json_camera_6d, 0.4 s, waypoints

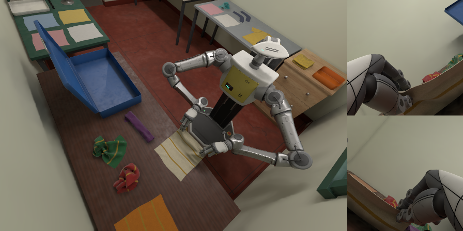R 61 87 1042, -56 80 19, -32 1 -95, 0, tips 17 45 136, 26 56 136, 7 55 137, -11 46 60. L 181 236 965, -77 55 32, 51 22 83, 0, tips 18 -47 133, 26 -60 135, 7 -58 134, -11 -47 60. Base. Camera 1776, 14 -53 -84
{"right": {"position": [0.061, 0.087, 1.042], "rotation": [0.765, 0.593, -0.249, -0.316, 0.009, -0.949], "gripper": 0.000, "thumb": [0.017, 0.045, 0.136], "index": [0.026, 0.056, 0.136], "middle": [0.007, 0.055, 0.137], "ring": [-0.011, 0.046, 0.060]}, "left": {"position": [0.181, 0.236, 0.965], "rotation": [-0.385, -0.806, 0.449, 0.508, 0.222, 0.832], "gripper": 0.000, "thumb": [0.018, -0.047, 0.133], "index": [0.026, -0.060, 0.135], "middle": [0.007, -0.058, 0.134], "ring": [-0.011, -0.047, 0.060]}, "base": [0.000, 0.000, 0.000]}

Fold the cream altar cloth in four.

{"right": {"position": [0.043, 0.073, 0.984], "rotation": [0.745, 0.613, -0.263, -0.418, 0.122, -0.900], "gripper": 0.000, "thumb": [0.019, 0.061, 0.130], "index": [0.024, 0.048, 0.134], "middle": [0.006, 0.046, 0.133], "ring": [-0.011, 0.045, 0.061]}, "left": {"position": [0.163, 0.223, 0.908], "rotation": [-0.397, -0.804, 0.442, 0.613, 0.126, 0.780], "gripper": 0.000, "thumb": [0.018, -0.052, 0.131], "index": [0.025, -0.056, 0.134], "middle": [0.006, -0.057, 0.133], "ring": [-0.011, -0.047, 0.060]}, "base": [0.000, 0.000, 0.000]}
